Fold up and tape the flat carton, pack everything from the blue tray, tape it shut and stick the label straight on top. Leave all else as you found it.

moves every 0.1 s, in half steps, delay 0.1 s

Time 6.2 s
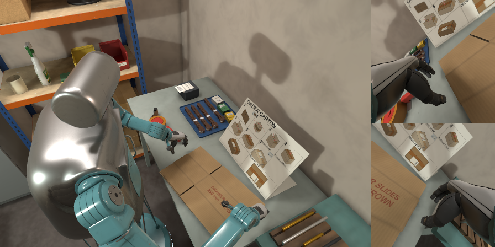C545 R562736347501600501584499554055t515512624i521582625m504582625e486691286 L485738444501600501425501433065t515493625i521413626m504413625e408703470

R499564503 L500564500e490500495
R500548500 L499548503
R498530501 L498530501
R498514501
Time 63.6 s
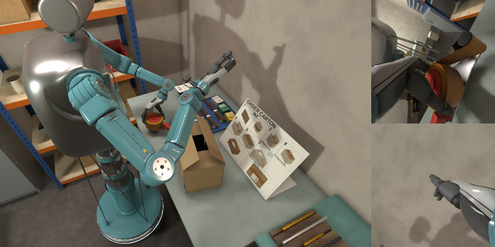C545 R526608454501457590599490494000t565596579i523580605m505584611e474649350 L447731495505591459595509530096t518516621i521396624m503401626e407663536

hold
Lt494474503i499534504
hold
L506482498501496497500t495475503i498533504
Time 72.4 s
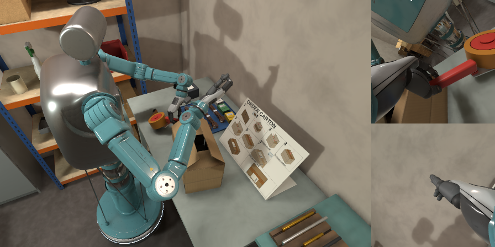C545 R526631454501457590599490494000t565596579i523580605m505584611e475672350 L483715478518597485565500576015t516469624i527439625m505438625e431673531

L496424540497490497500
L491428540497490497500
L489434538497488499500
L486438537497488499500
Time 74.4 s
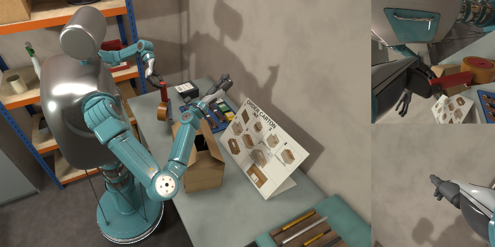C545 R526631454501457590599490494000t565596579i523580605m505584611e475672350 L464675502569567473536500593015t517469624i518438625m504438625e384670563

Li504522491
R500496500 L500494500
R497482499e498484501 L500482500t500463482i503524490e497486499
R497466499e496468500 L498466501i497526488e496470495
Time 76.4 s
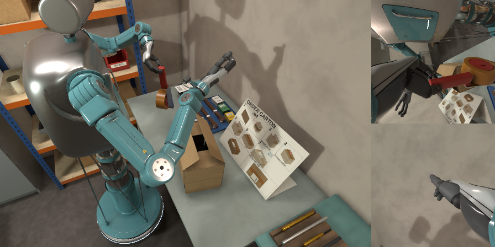C545 R526608454501457590599490494000t565596579i523580605m505584611e473650350 L464652502569567473536500593015t516469624i521438625m504438626e384649560

R500500500 L524466484499492498500
L532454477499490498500t502463482m501515493
L539446474497488499500
L545440472498486501500
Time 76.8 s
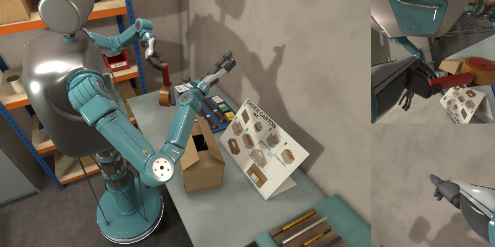C545 R526609454502457590599490494000t565596579i523580605m505584611e473650351 L470645499571567477530501595015t516469624i521438625m505438626e391648559

L548438469498486501500
L551434466497484499500
L555432464497482499500
L557434463497482499500
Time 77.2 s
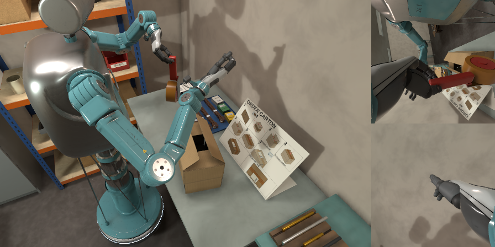C545 R526609454502457590599490493000t565596579i523580605m505584611e473650351 L481632492573567484520502598015t516469624i521439625m506438626e406643556

L559436463499482498500
L560440460499482498500
L560444460497482499500
L560450460497480499500
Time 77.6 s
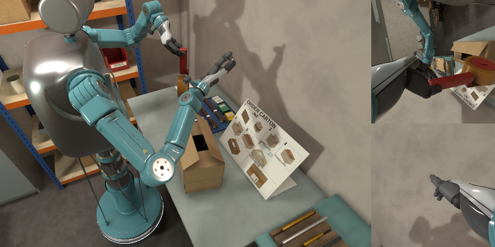C545 R526609454502457590599490493000t565596579i523580605m505584611e473650351 L493619485574567493507503600015t516469624i521439625m506437626e422634550

L559454463497480497500
L557460463497482497500
L554466467499484498500
L550470468499484498500e530452472
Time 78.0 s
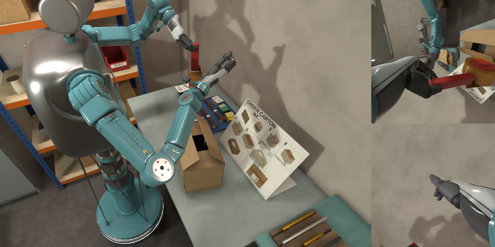C545 R526609454502457590599490493000t565596579i523580605m505584611e473650351 L506611477575566502493504600015t516469624i521439625m506438626e434625541

L545474472497486499500e525452476
L540478476497488499500
L535482478499490498500
L530484482499490498500
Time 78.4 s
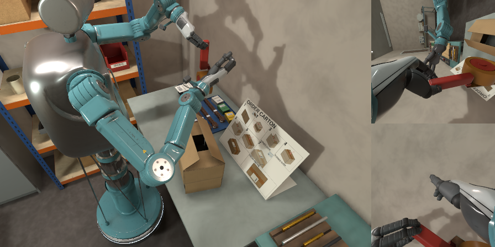C545 R526609454502457590599490494000t565596579i523580605m505584611e473650351 L515606472574567509483505599015t516469624i521439625m506438626e440616535

L519488488
L509494495
hold
L498498501
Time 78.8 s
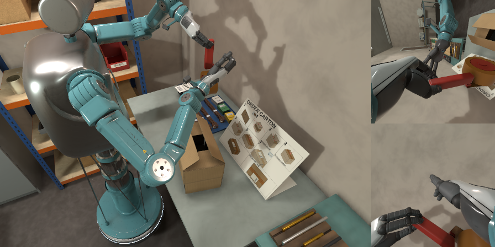C545 R526609454501457590599490494000t565596579i523580605m505584611e473650351 L519604470574566512480505598015t516469624i521439625m506437626e442613530

hold
hold
hold
B499497505
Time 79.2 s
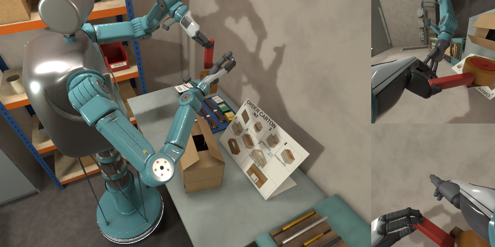C545 R526609454501457590599490494000t565596579i523580605m505584611e473650351 L519604470574566511480505598015t516469624i521439625m506437626e442613531

B498490519
B497481537
B496475549
B496474551
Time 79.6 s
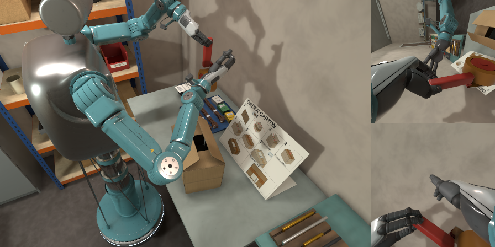C545 R526608459494457590599490501000t565596579i523580605m505584611e479650351 L518604474573566517473505596015t516469624i521439625m506437626e438613529

L499498498 B496478543
B497487526
hold
hold
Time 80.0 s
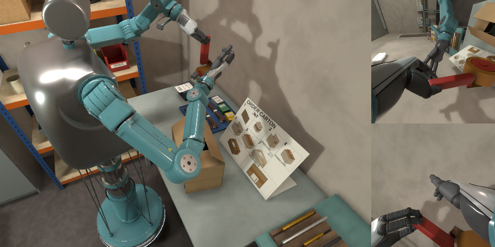C545 R525609465485457589599490512000t565596579i523580605m505584611e492650354 L516604479571566525462505593015t515469624i521439625m506437626e429613525

hold
hold
hold
hold
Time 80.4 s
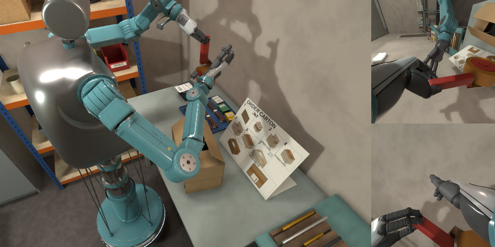C545 R525609465485457589599490512000t565596579i523580605m505584611e492650354 L516604479571566525463505593015t515469624i521439625m506437626e429613525

hold
R485508529503504501500
R472514556506508504500 Li499523490m499516492
R466516568507510506500
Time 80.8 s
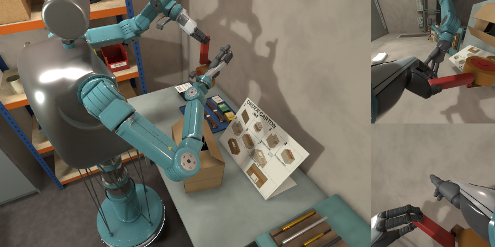C545 R523610469487456589599490510000t565596579i523580605m505584611e492651356 L515604479571566525463505593015t515469624i521439625m506437626e429613525

R467516566506508504500
R473514557
R477512552i499492497m500491496
R482510548i500494496m500493495
